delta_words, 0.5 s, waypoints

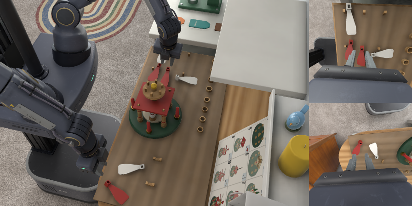R -195 949 440, 13 99 -3, 26 0 97, 26. L 28 1016 958, -2 99 16, 95 7 -29, 29. Base. Camera 1106, -2 81 59, 100 3 0

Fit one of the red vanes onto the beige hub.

R right 0 L right 3 down 52 away 4 tipaway 1 ccw 2 tipright 2 B500500500
